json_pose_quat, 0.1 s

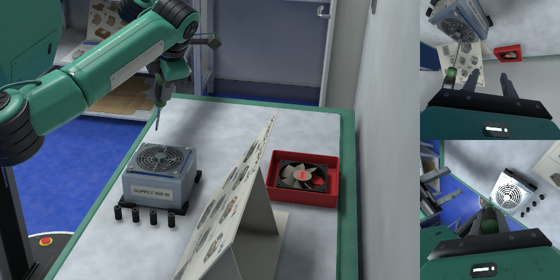R 521 -130 285, -27 35 -90, 56 -70 -44, 29. L 513 14 257, 64 -43 -64, 55 83 0, 50. Base. Camera 859 -1146 795, -19 84 -52, 98 22 0
{"right": {"position": [0.521, -0.130, 0.285], "rotation": [0.216, -0.919, -0.321, 0.071], "gripper": 0.029}, "left": {"position": [0.513, 0.014, 0.257], "rotation": [0.404, 0.261, 0.868, -0.124], "gripper": 0.050}, "base": [0.000, 0.000, 0.000]}

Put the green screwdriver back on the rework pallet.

{"right": {"position": [0.526, -0.126, 0.285], "rotation": [0.231, -0.911, -0.332, 0.080], "gripper": 0.000}, "left": {"position": [0.498, -0.033, 0.273], "rotation": [0.425, 0.322, 0.829, -0.170]}}
